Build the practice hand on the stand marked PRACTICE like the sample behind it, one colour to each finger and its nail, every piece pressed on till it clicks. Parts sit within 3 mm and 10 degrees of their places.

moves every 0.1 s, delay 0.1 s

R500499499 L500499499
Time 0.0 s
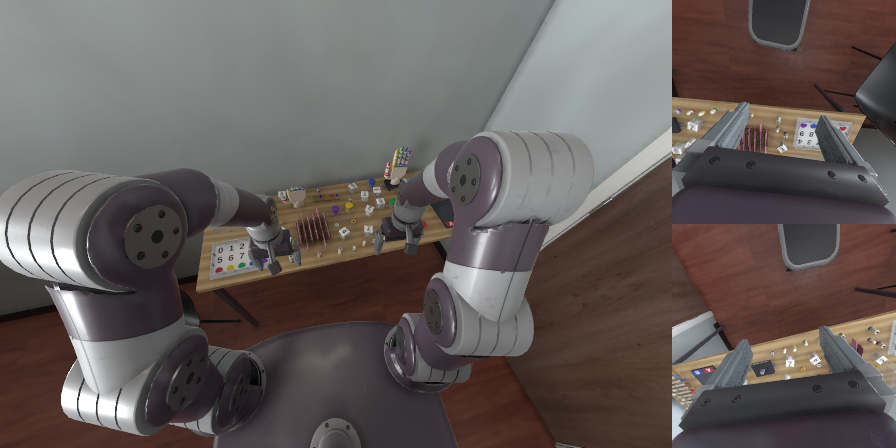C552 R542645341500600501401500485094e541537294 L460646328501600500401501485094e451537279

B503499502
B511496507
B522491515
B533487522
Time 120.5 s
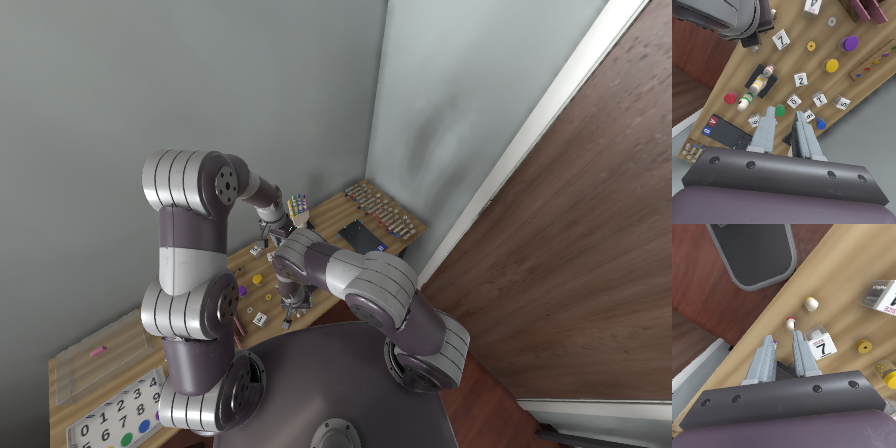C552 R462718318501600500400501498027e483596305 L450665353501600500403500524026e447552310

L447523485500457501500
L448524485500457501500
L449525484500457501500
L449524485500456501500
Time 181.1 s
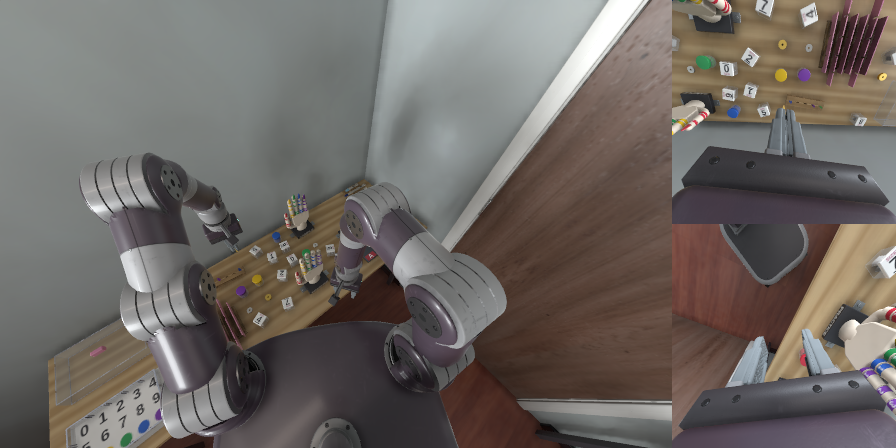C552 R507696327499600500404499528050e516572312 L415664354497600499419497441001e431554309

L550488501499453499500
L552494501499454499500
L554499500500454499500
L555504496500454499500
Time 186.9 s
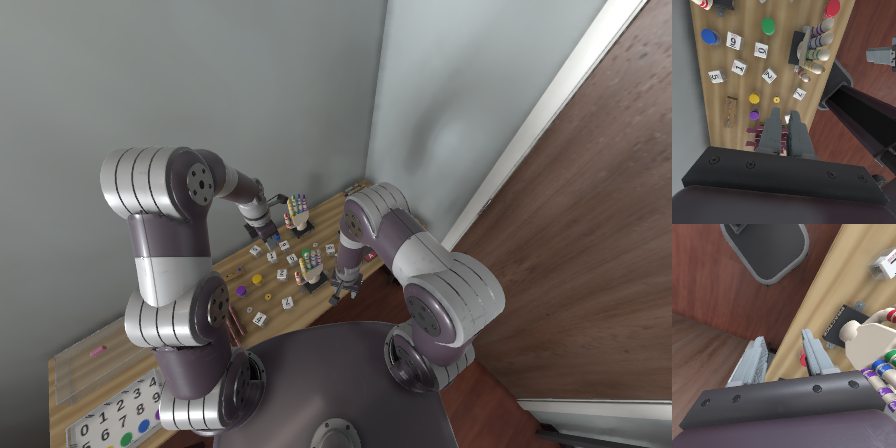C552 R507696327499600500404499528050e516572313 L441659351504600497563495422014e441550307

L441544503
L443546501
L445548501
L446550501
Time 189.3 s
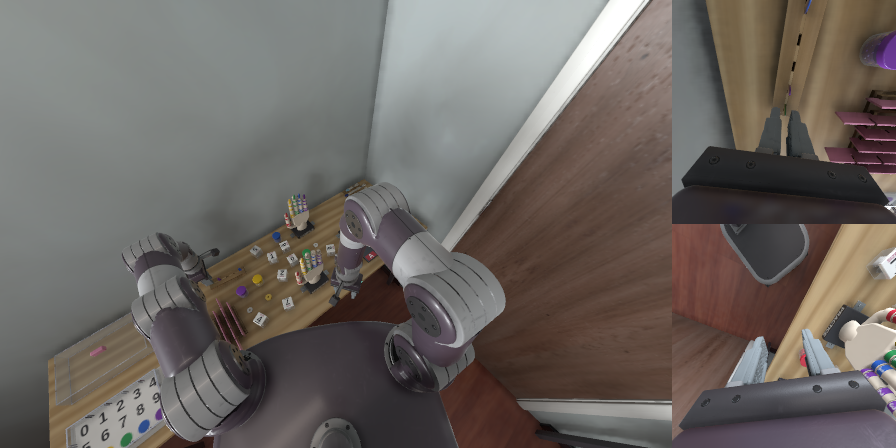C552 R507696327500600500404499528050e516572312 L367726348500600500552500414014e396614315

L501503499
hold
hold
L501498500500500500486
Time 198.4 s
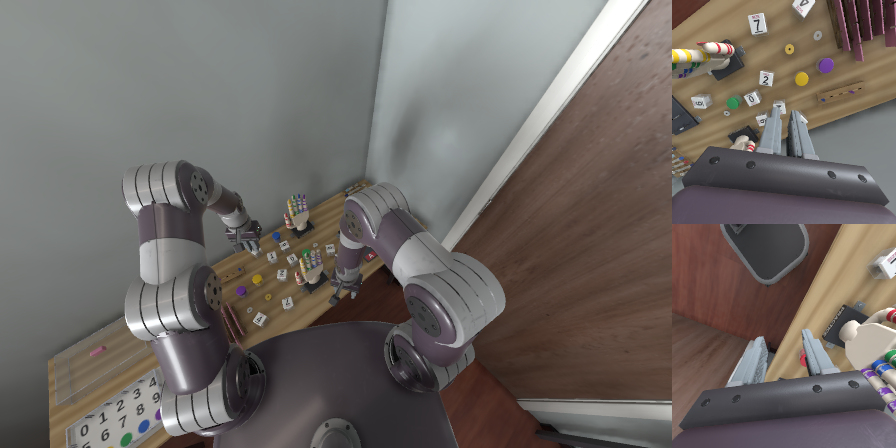C552 R507696327499600500404499528050e516572312 L424678358503600500402503479014e432565317

L476536502500450501500
L476536503500451501500
L476537503500451501500
L476537503500451501500
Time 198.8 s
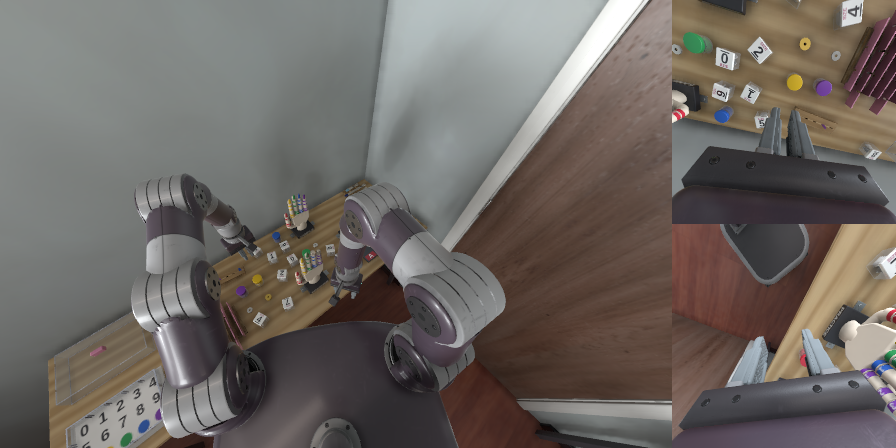C552 R507696327499600500404499528050e516572312 L414693359502600501439502421014e424578323

L475538503500451501500
L474538504500451501500
L473538505500453501500
L471536506500455501500
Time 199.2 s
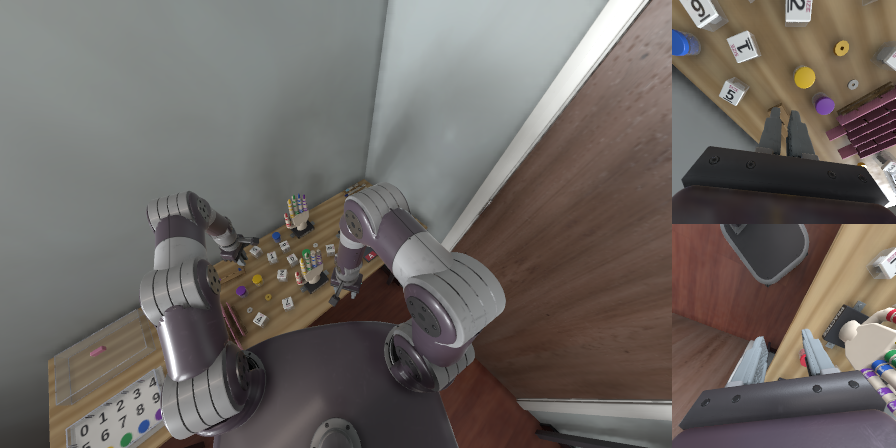C552 R507696327499600500404499528050e516572312 L405707361501600500496500400014e419590325

L474529505501463501500
L479520504501473501500
L487511502501484501500
L494504501
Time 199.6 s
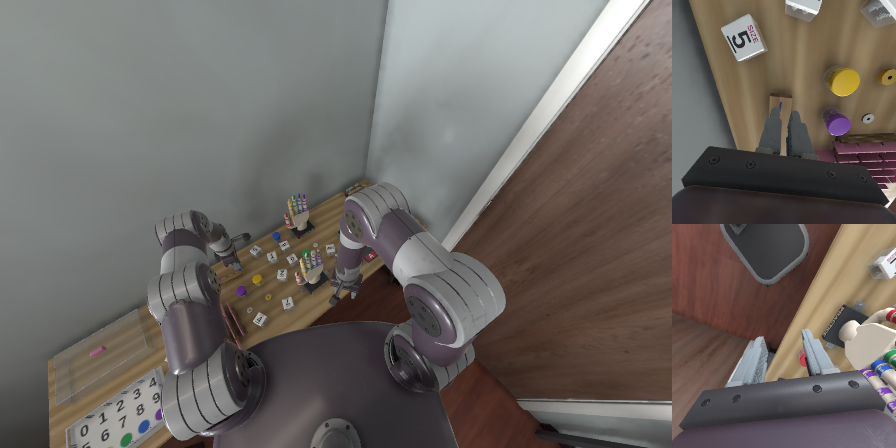C552 R507696327499600500404499528050e516572312 L394720363501600500549499413014e412606325

L499500500
hold
hold
hold
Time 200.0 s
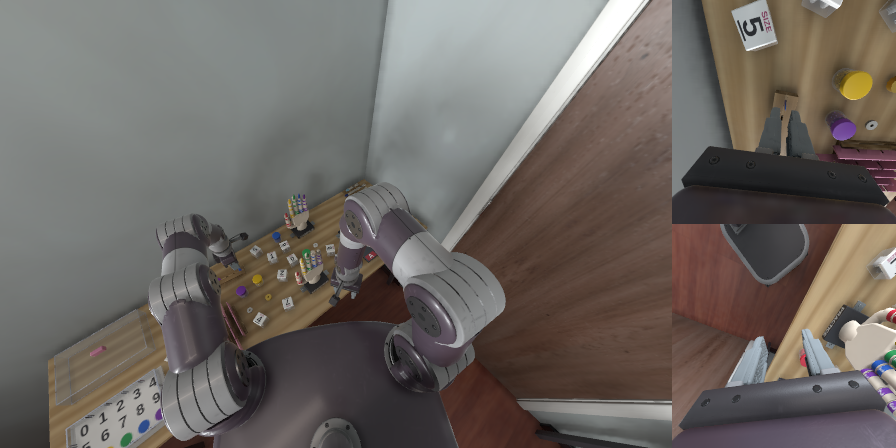C552 R507696327499600500404499528050e516572312 L392721364500600500552500414014e412607325

L501502499
L501504499
L501507499
L501508499
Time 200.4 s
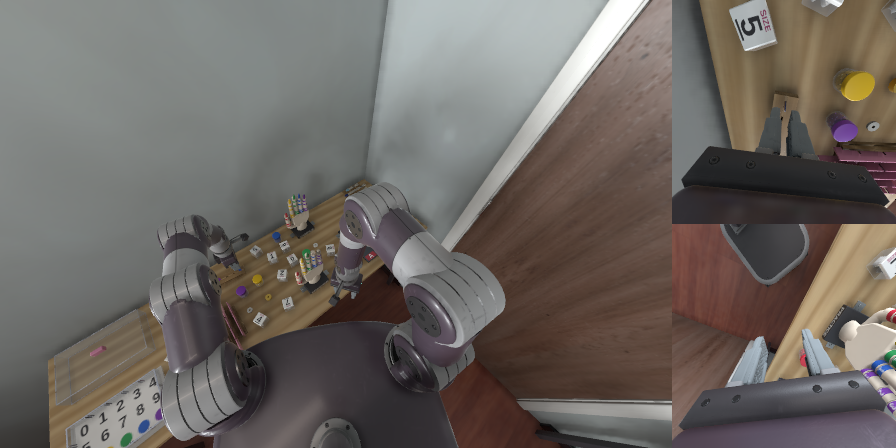C552 R507696327499600500404499528050e516572312 L393723363500600500552500414014e412609326

L501509499
L501509499
L501507499
L501505499
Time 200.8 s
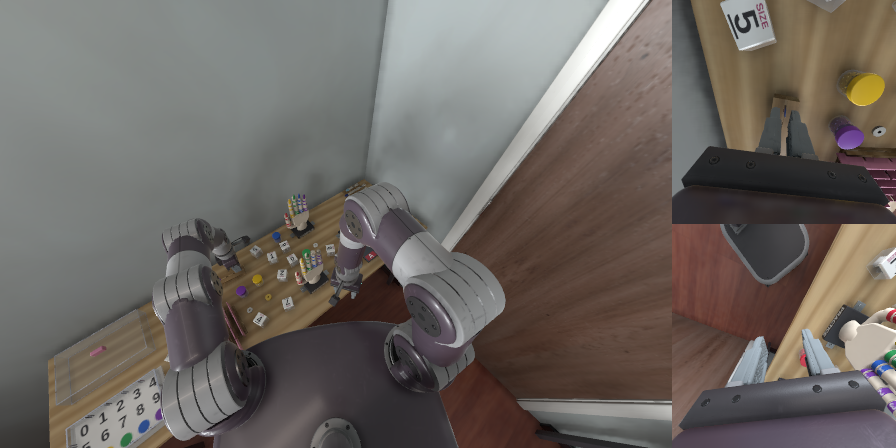C552 R507696327499600500404499528050e516572312 L393727363500600500552500414014e412613326

hold
L500500499
L500499500500500500486
hold
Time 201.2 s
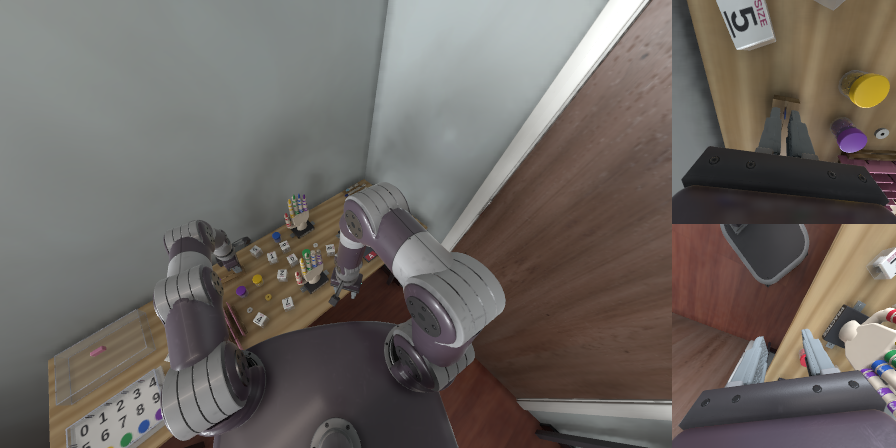C552 R507696327499600500404499528050e516572312 L392728363500600500552500414002e412614326

hold
hold
hold
hold
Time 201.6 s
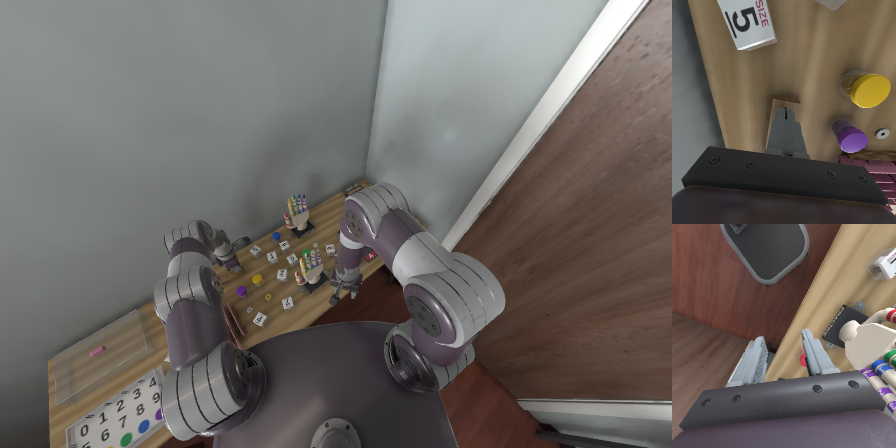C552 R507696327499600500404499528050e516572312 L392728363500600500552500414001e412614326

L501489498
L502476498
L503458499
L506445499500503500500
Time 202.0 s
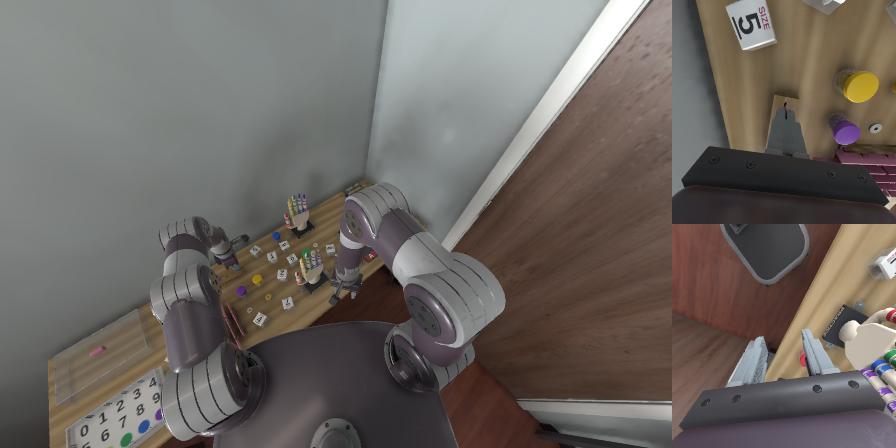C552 R507696327500600500404500528050e516572312 L393722363500600500552500414001e412609325

L510438499500514500500
L516437499499526500500
L521439499499534500500
L525442499499538500500
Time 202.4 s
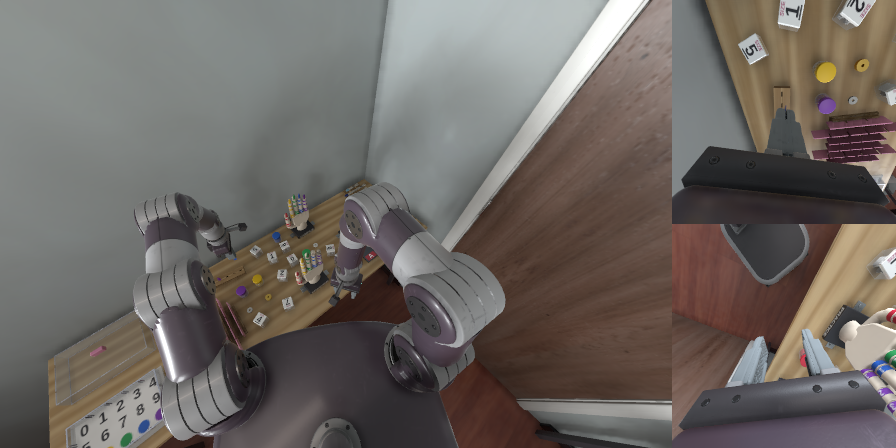C552 R507696327500600500404500528050e516572312 L398694364499600501523501403001e417582322

L529446499500541500500
L533449499500542499500
L536453499499542499500
L539456499499543500500
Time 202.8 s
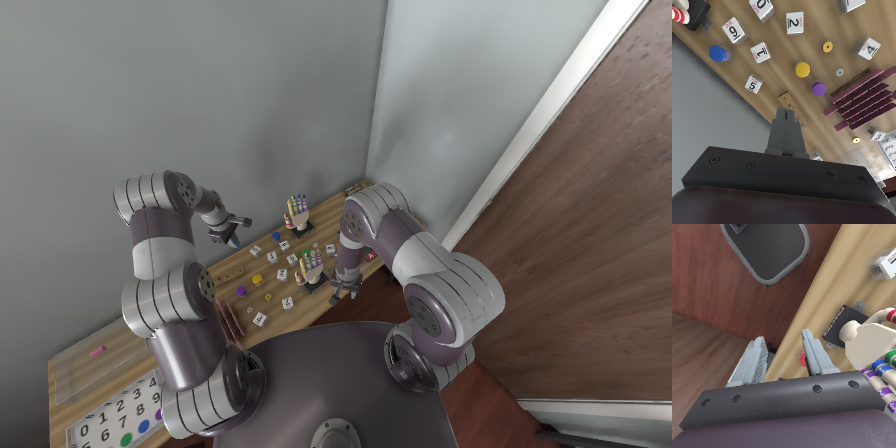C552 R507696327500600500404500528050e516572312 L411673364500600502465502406001e427565316

L542459498499543500500
L544462498499544499500
L547466497499544499500
L549470497500544499500
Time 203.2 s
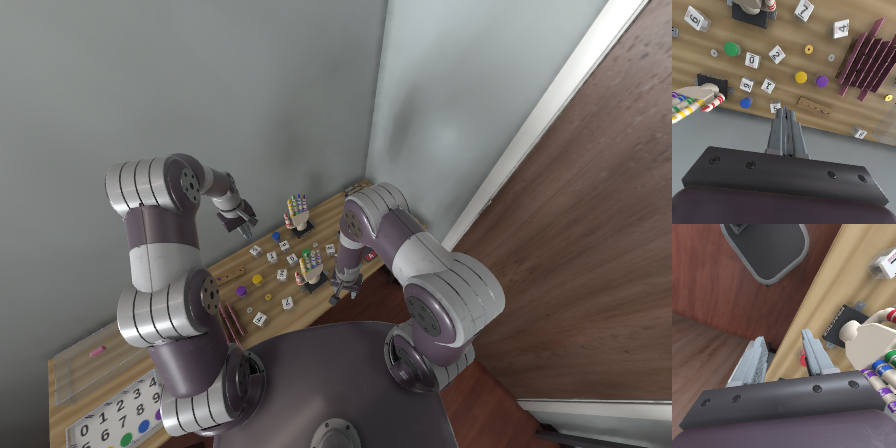C552 R507696327500600500404500528050e516572312 L428658363501600501417501445001e438554309

L552474496499543498500
L554479495499543498500
L556485494499543499500
L558491494499543499500
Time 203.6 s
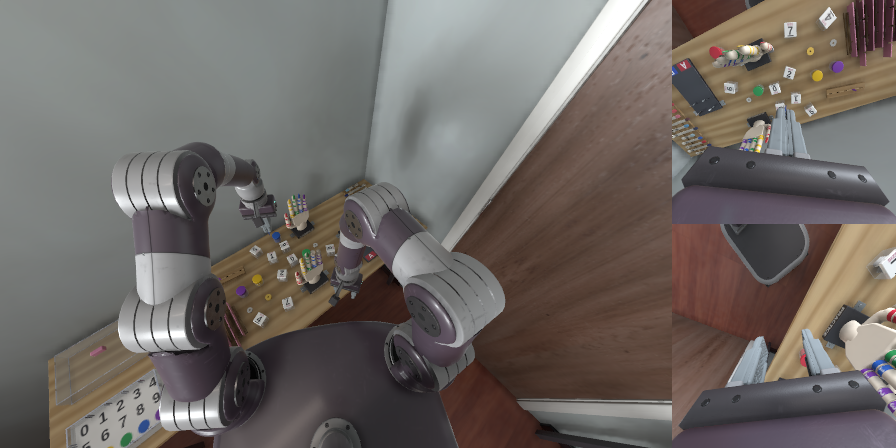C552 R507696327500600500404500528050e516572312 L450649362502600500400502503001e448549305

L559499492499542499500
L558507491500541499500
L554518488500539499500
L546526487499535499500
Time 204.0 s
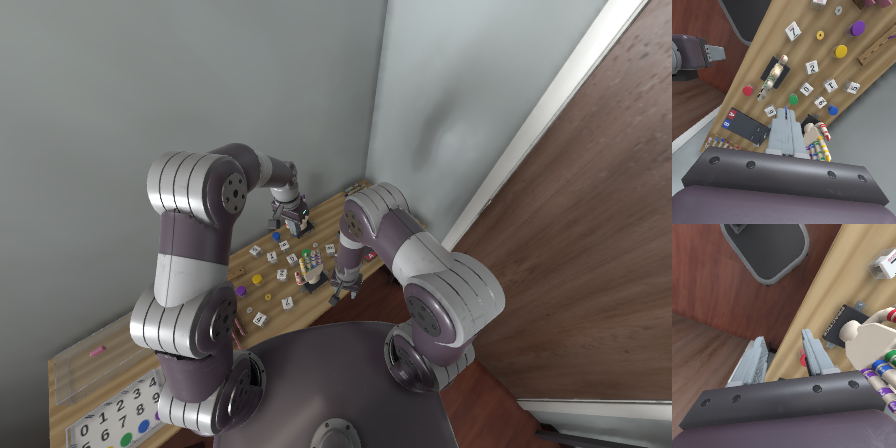C552 R507696327499600500404499528050e516572312 L473652358502600498418503557001e459551305

L530527488499526499500
L516523491500518498500
L506514494500509499500
L501504497500503499500
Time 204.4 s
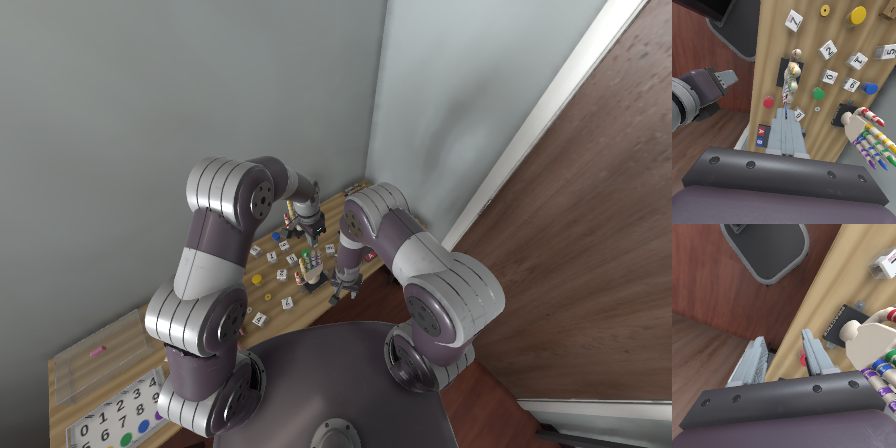C552 R506696327499600500404499528050e515572312 L481661354502600497437504577001e464554307

hold
hold
L500505499
L500510499
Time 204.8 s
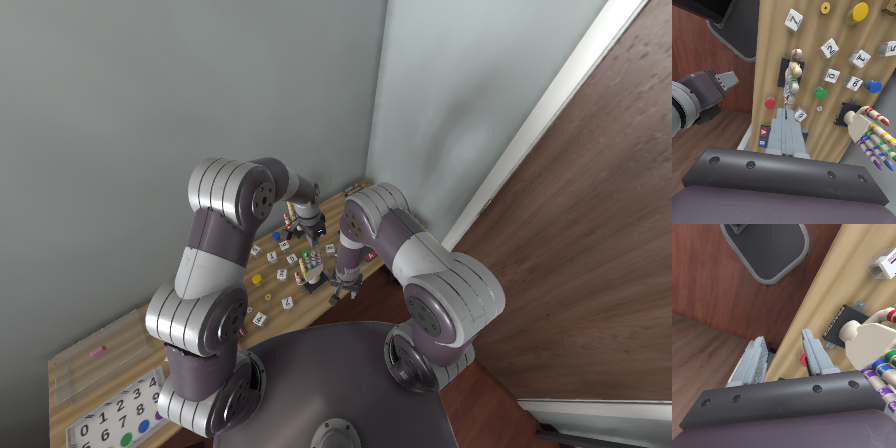C552 R507696327499600500404499528050e516572313 L481662354503600497437504578001e464555308

L500513499
L500513499
L500515499
L500515500
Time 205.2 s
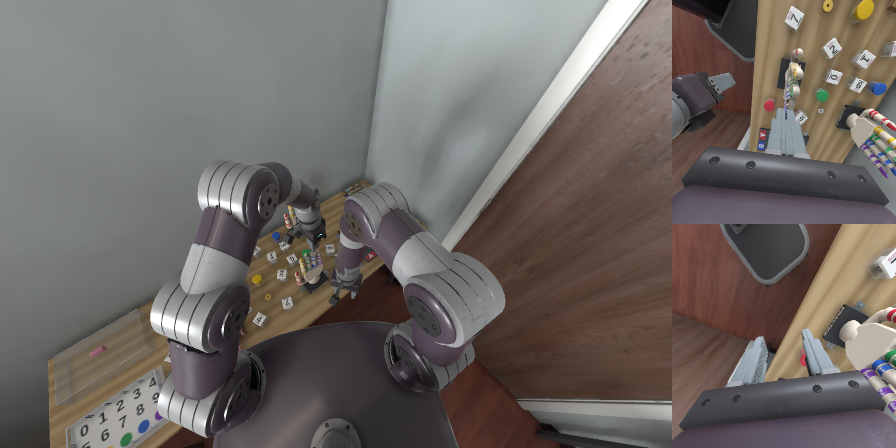C552 R507696327499600500404499528050e516572312 L481668354503600497437504578001e465558311

L500511500
L499507501
L498504501
L497503502
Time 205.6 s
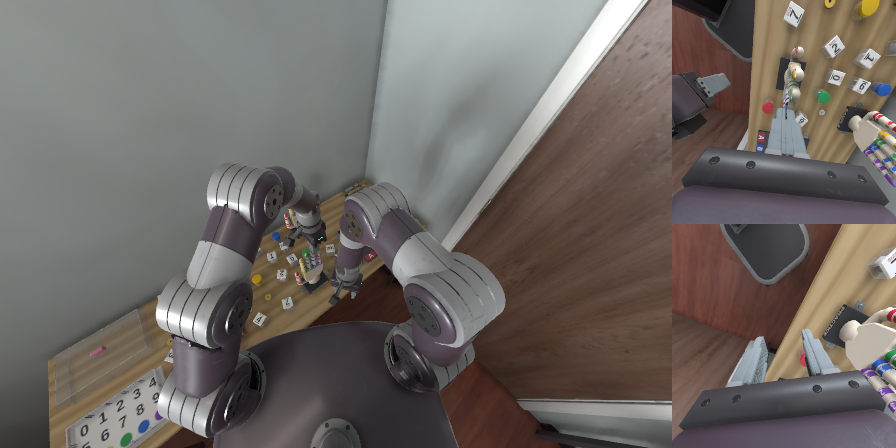C552 R507696327499600500404499528050e516572312 L481672355503600497437504578001e465561313

L498504501
L500506499
hold
hold
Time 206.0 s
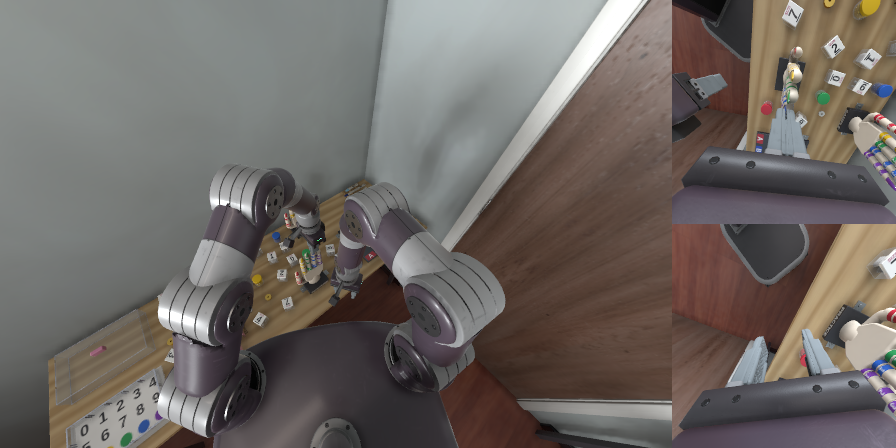C552 R507696327499600500404499528050e516572313 L480674355503600496437504578001e465562314

hold
L500503500
L500505500
L500506500
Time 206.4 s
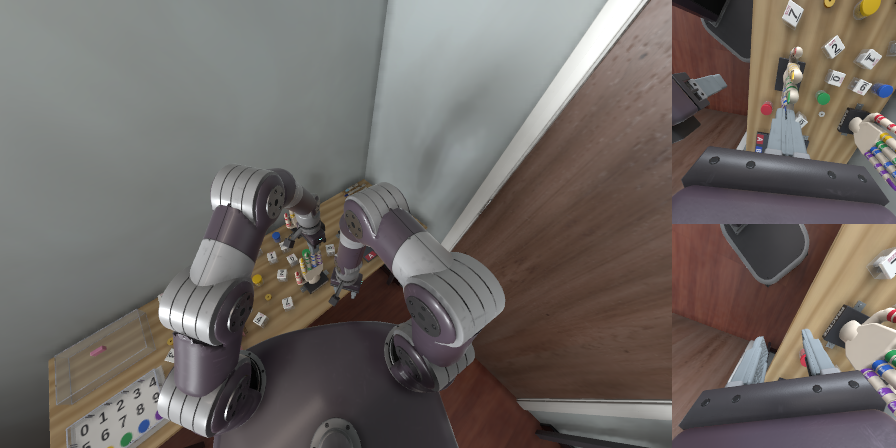C552 R507696327499600500404499528050e516572313 L480674355503600496437504578001e465563314

hold
L500506500
hold
hold
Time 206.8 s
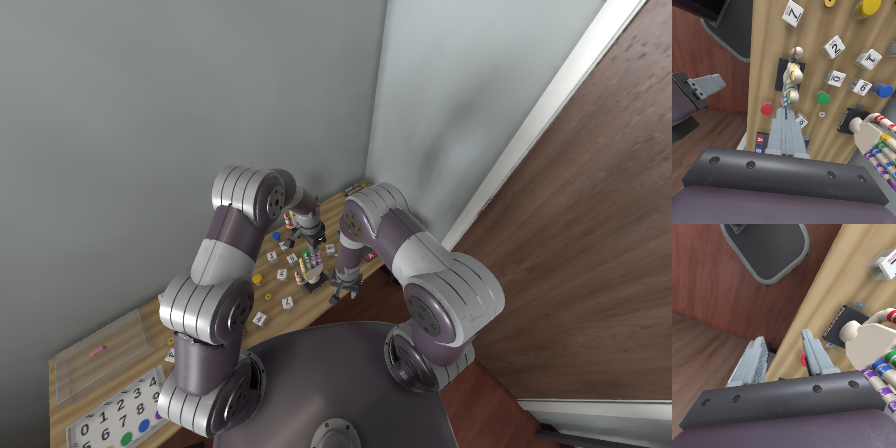C552 R507696327499600500404499528050e515572313 L480674356502600497437504578001e465563315

L500500500500500500500
hold
hold
L500500500
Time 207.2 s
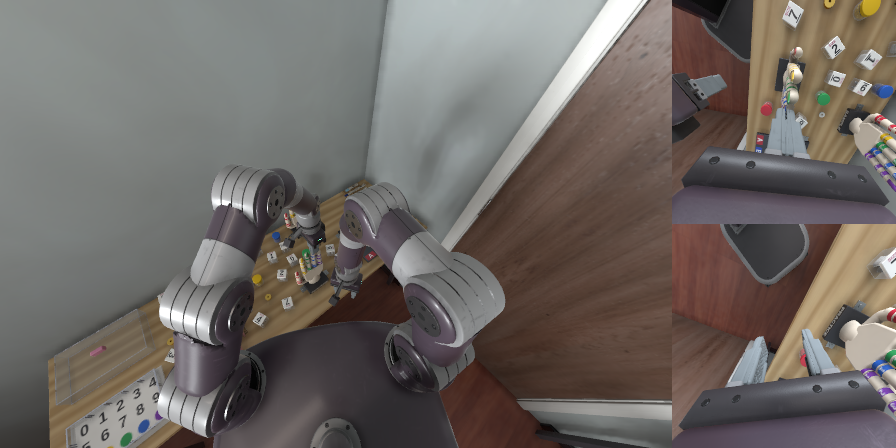C552 R507696327499600500404499528050e516572313 L480674355502600496437505578001e466563314

L500499499500500500500
hold
hold
hold
hold
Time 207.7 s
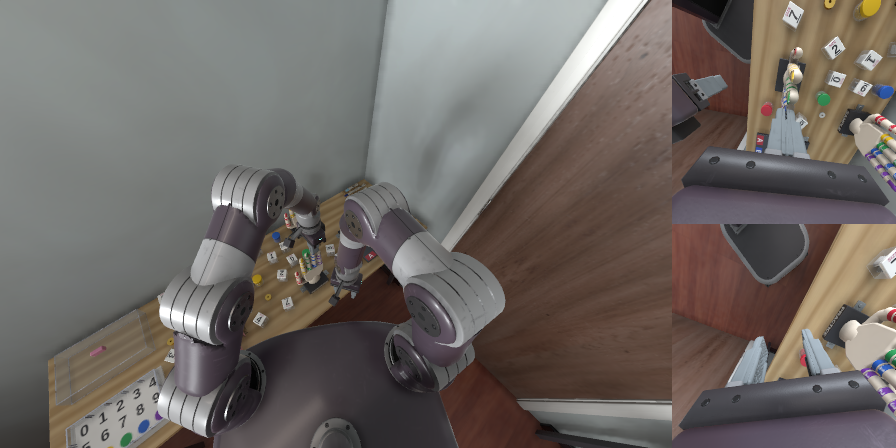C552 R507696327499600500404499528050e516572312 L480674355502600495437505578001e465563314

L500499499501500500513
hold
L500499499500500500500
hold
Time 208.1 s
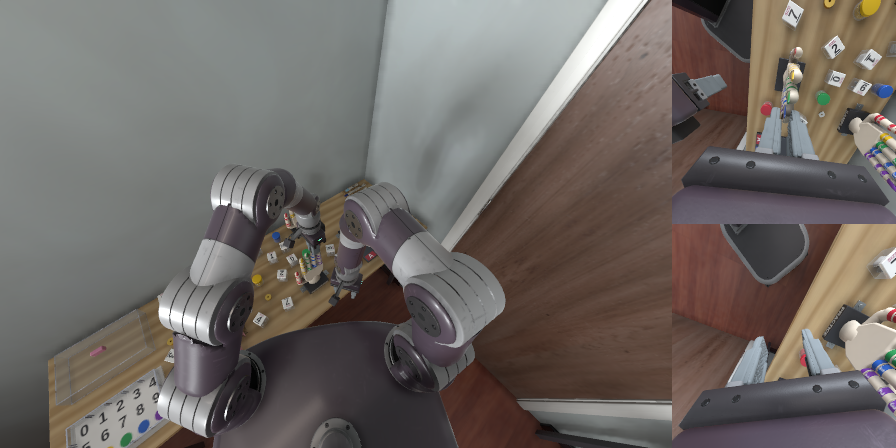C552 R507696327499600500404499528050e516572312 L480674355502600496437505578014e465563314

L500495499501500500500
L500487499
L498472499
L495454499500499500500
L487450500500493500500
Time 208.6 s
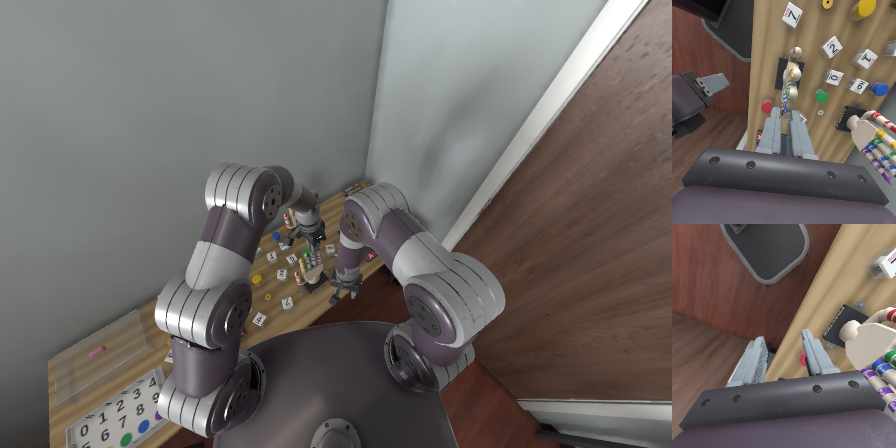C552 R507696327499600500404499528050e515572312 L480666355502600497437504578014e463556309

L476459501500484500500
L463482502500474500500
L452506503500467501500
L447524503500463501500
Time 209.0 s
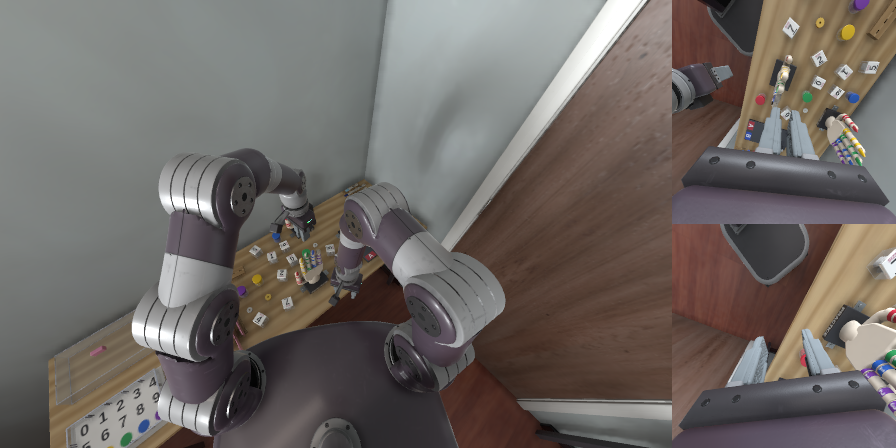C552 R506696327499600500404499528050e515572313 L468654357503600498419504558014e455551306

L447533502500460501500
L450537500500458501500
L452538498501457501500
L452539497501456501500
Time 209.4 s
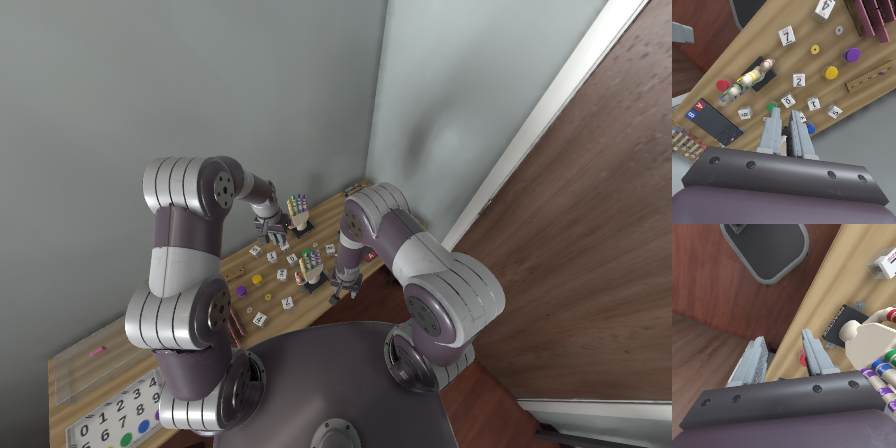C552 R507696327499600500404499528050e516572312 L447667357503600499400503504014e445558312

L453539497500456501500
L453538497500455501500
L452538496500455502500
L452537494500455502500
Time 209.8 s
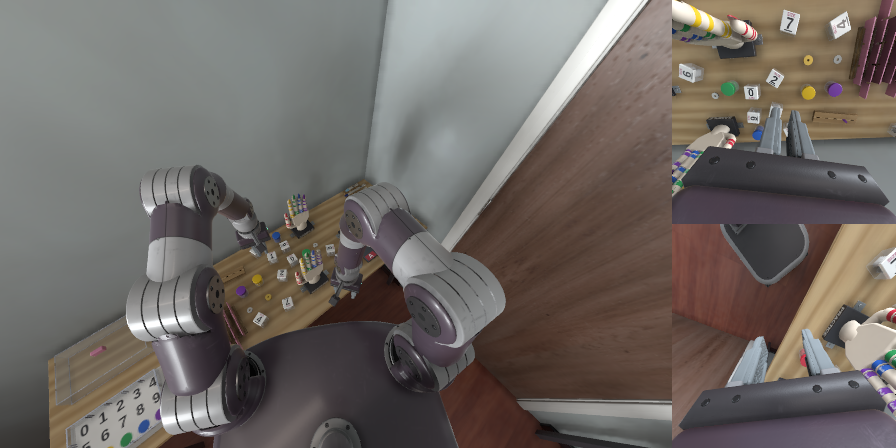C552 R507696327499600500404499528050e516572312 L428683357503600500417502444014e433569318

L451536493500456501500
L450535492501456501500
L449534492500456502500
L447532491500457502500
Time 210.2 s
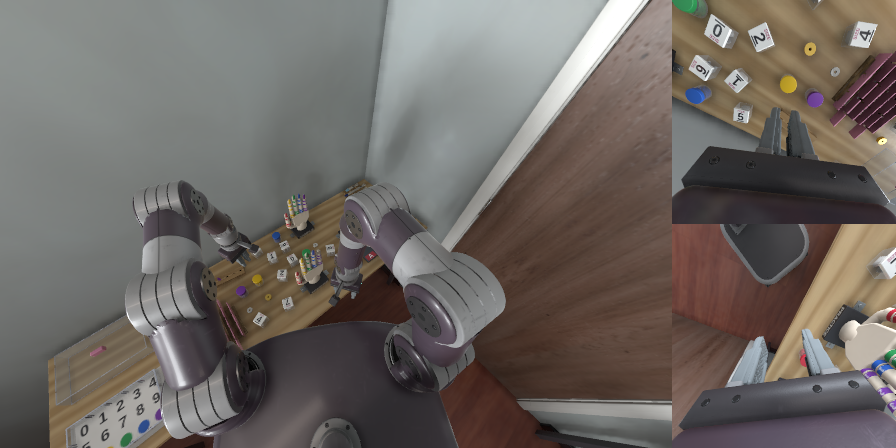C552 R507696327499600500404499528050e516572312 L407698354501600501466501406014e419582320

L445531490500458501500
L445531491500459501500
L446531494500462501500
L455529498500468501500
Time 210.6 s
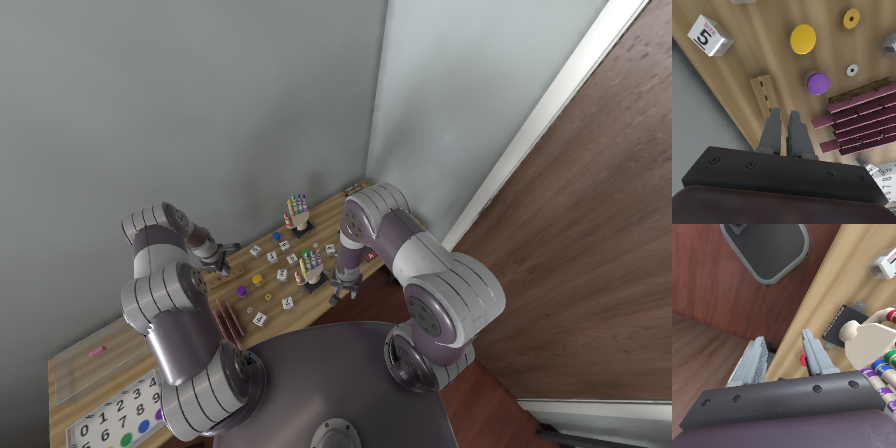C552 R507696327499600500404499528050e516572312 L388710351501600500518500402014e408593319

L469524502500477501500
L483516503500486502500
L494507501501494502500
hold
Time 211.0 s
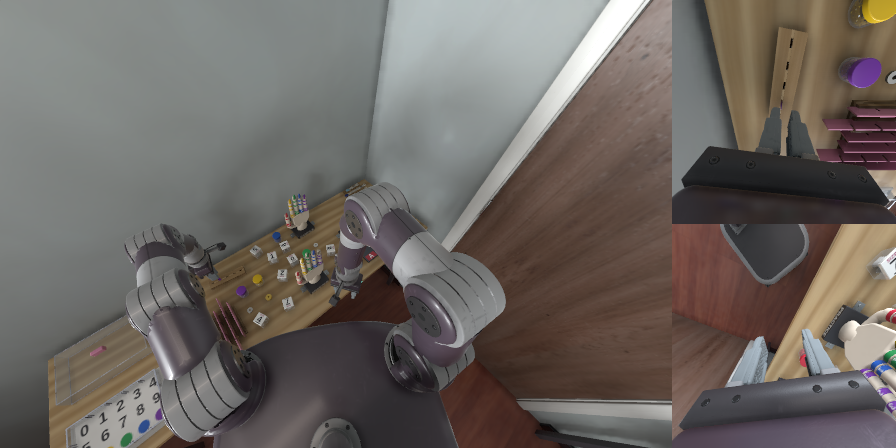C552 R507696327500600500404499528050e517572312 L374721352501600499551499414014e400608317

L501499499
hold
L501501500
L501503500
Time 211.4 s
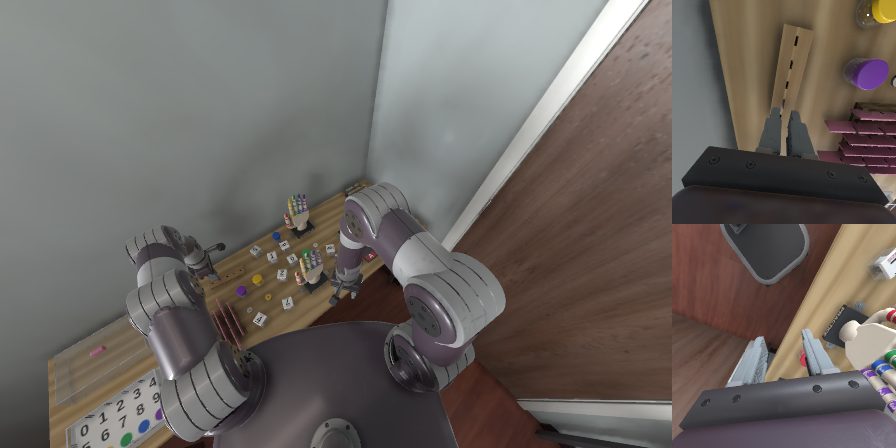C552 R507696327500600500404499528050e516572312 L373721352500600500551500414014e400608317

L501505500500501500500
L501507500
L501508500
L501509500
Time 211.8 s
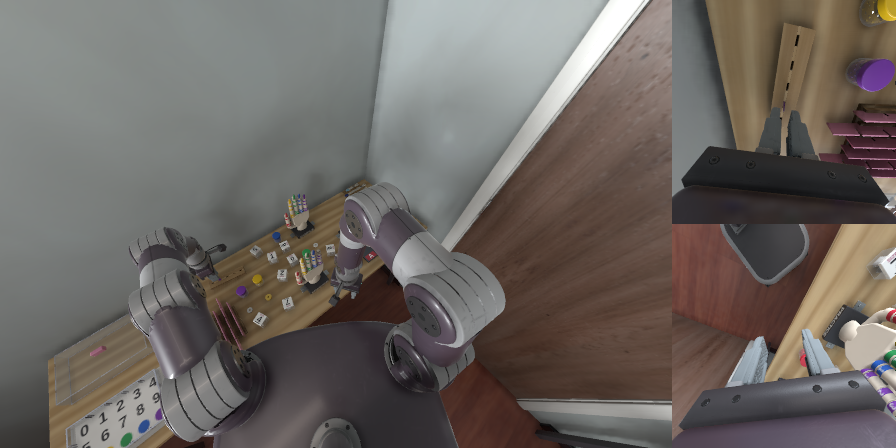C552 R507696327500600500404499528050e516572312 L373724352500600500551500414014e400611317

L500508500
L501506500
L501504500
hold
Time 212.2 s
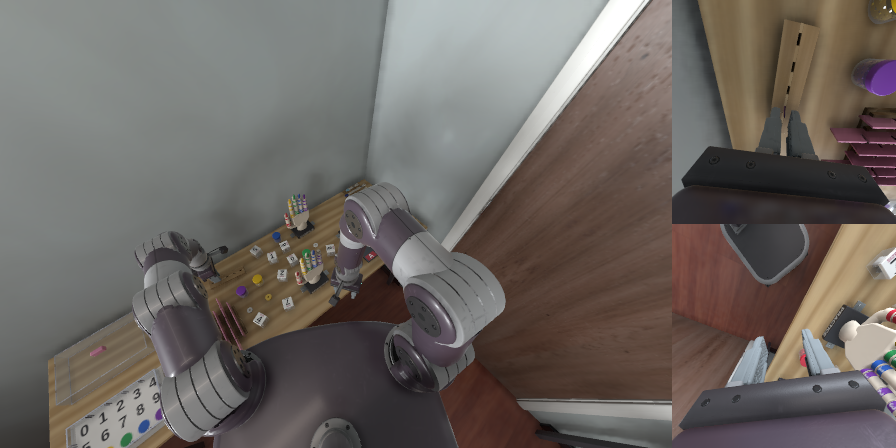C552 R507696327500600500404499528050e516572312 L373727352500600500551500414014e400615317

hold
hold
L501499499500500500486
hold
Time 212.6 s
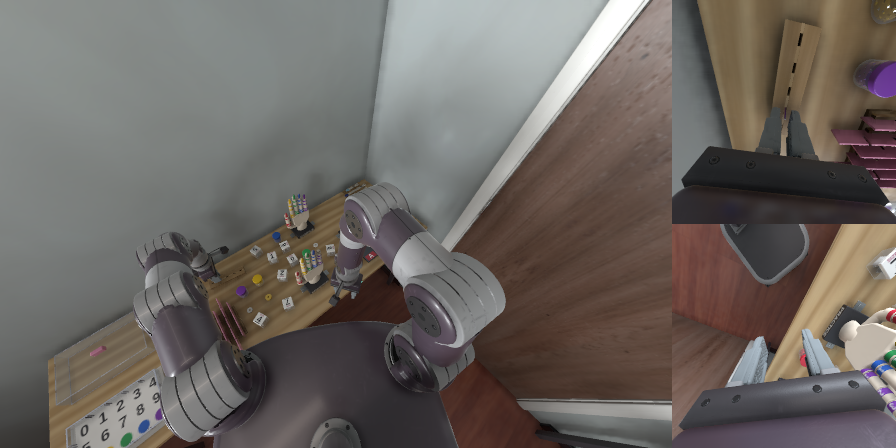C552 R507696327500600500404499528050e516572312 L373728352500600500551500414002e400615317

hold
hold
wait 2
L501487498
L502473498
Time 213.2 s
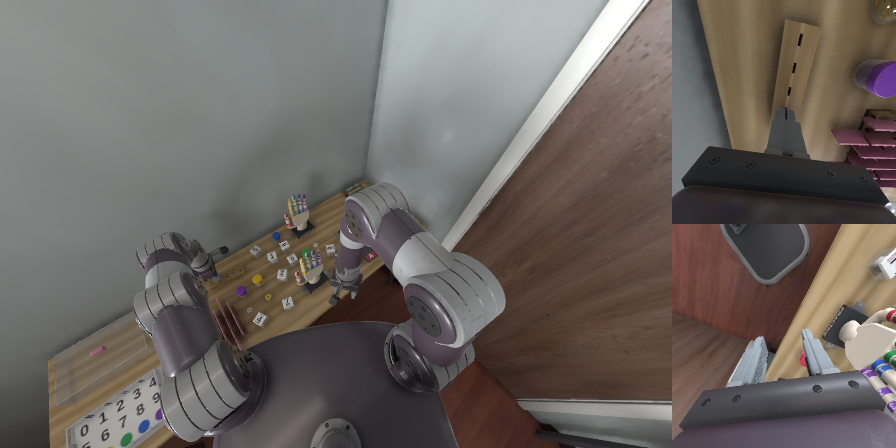C552 R507696327500600500404500528050e516572312 L374728352500600500551500414001e400613317

L503454499
L505440498
L510431497
L515429495
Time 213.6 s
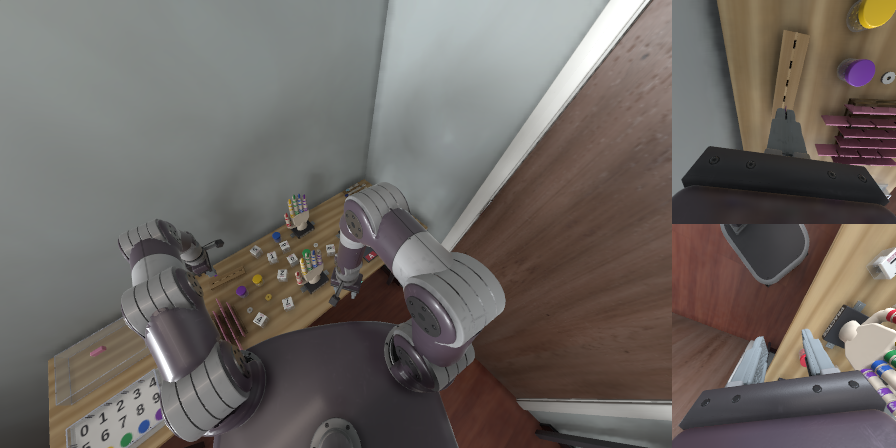C552 R507696327500600500404500528050e516572312 L374708352500600501551501414001e403592315

L522430495
L529431496
L537435497
L543440498499501499500
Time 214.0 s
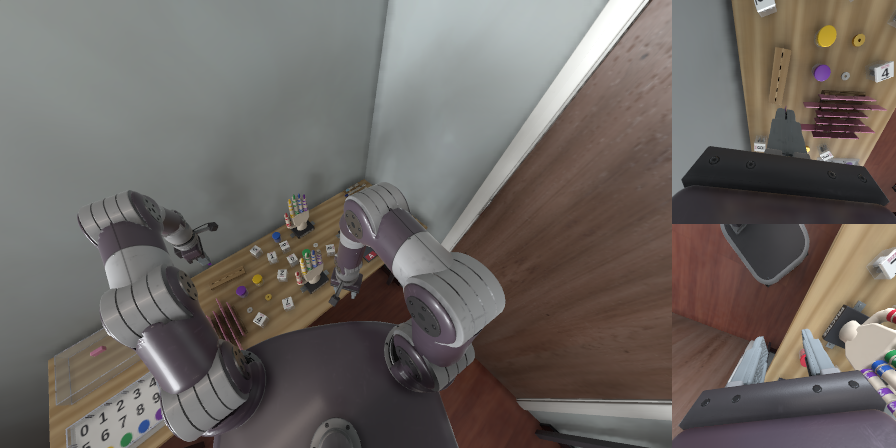C552 R507696327500600500404500528050e516572312 L384680351499600501551501414001e413568309

L548447501499508499500
L552453504499517500500
L554460506499529500500
L555466508500539499500
